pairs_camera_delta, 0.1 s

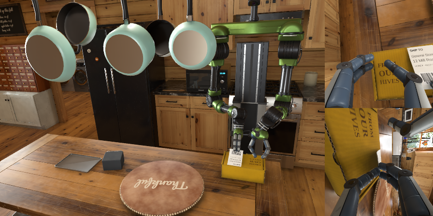R 440 247 1451, -26 73 -63, -22 -68 -70, 0, tips 0 -5 144, 12 6 146, -12 6 145. L 530 259 1341, -7 99 -12, -82 2 57, 23, tips 0 21 145, 12 -20 147, -12 -20 147. Base. Camera 1818, -7 -93 -35

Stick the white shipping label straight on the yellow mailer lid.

R: position x=+3 y=+10 z=+10 rotation rx=+5.8 ry=+0.3 rz=-2.0 thumb thumb_x=+0 thumb_y=+19 thumb_z=-10 index index_x=+0 index_y=-19 index_z=-10 middle middle_x=+0 middle_y=-19 middle_z=-11 | L: position x=-46 y=+12 z=+16 rotation rx=+6.5 ry=-1.2 rz=-2.2 grip=+1 thumb thumb_x=+0 thumb_y=+0 thumb_z=+0 index index_x=+0 index_y=+0 index_z=+0 middle middle_x=+0 middle_y=+0 middle_z=+0 | base forward=+0 left=+0 turn_left=+0.0
